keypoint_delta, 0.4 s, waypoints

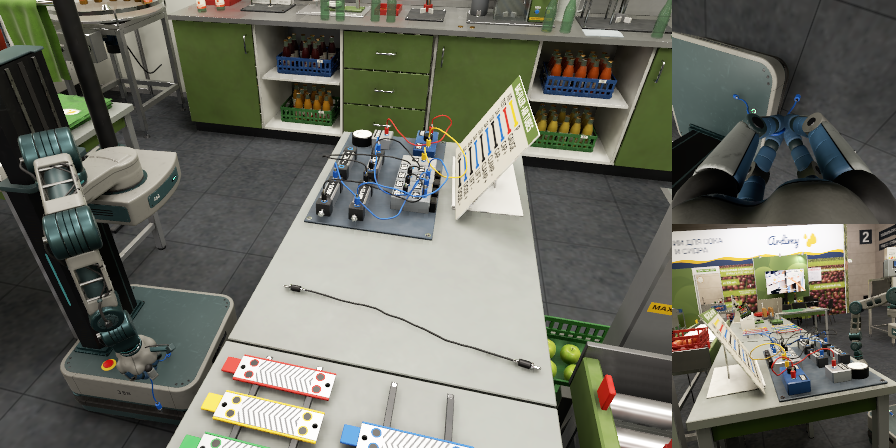R -545 1128 843, -2 97 24, -65 17 -74, 0, tips 0 -9 160, 10 0 160, 0 10 161, -11 0 160. Base. Camera 1584, 0 59 81, 100 1 0

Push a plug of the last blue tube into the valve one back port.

R500490501500500498500500498t500518489i476500485m500473483r527500484 B500500501
